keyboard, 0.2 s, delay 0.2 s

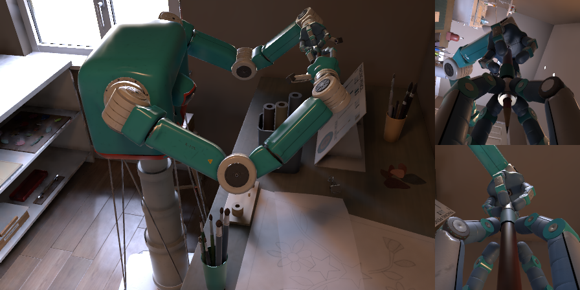R 267 486 1071, 7 0 100, 62 -78 -4, 24, tips 0 -19 123, 19 0 123, 0 19 123, -19 0 123. L 272 485 1148, -9 0 -100, 88 -48 -8, 10, tips 0 12 122, 12 0 122, 0 -12 122, -12 0 122. Base. Camera 1031, -2 59 81, 100 4 0

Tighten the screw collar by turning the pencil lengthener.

R> l6 L> i1 j5 x10
